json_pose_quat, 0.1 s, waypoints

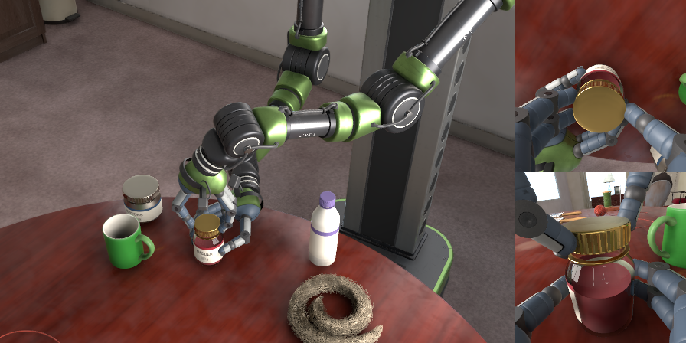R 634 -150 42, 99 -3 -14, -4 -100 0, 53, tips 0 -34 144, 12 36 146, -12 36 146. L 638 -152 101, -1 1 -100, 49 -87 -1, 45, tips 0 32 145, 12 -30 147, -12 -30 147. Camera 1340 385 950, -66 -40 -63, -51 86 0
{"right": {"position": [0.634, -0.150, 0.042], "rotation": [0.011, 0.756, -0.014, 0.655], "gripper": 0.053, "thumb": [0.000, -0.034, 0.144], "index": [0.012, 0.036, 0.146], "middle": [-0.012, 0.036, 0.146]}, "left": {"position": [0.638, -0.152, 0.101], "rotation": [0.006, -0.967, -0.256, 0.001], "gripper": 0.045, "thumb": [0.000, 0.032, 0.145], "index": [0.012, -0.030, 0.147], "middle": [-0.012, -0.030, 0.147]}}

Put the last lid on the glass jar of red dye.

{"right": {"position": [0.633, -0.151, 0.042], "rotation": [-0.046, 0.754, 0.051, 0.653], "gripper": 0.039, "thumb": [0.000, -0.003, 0.134], "index": [0.012, 0.007, 0.139], "middle": [-0.012, 0.007, 0.139]}, "left": {"position": [0.639, -0.153, 0.100], "rotation": [0.002, -0.992, 0.129, 0.001], "gripper": 0.030, "thumb": [0.000, 0.019, 0.142], "index": [0.012, -0.019, 0.145], "middle": [-0.012, -0.019, 0.145]}}
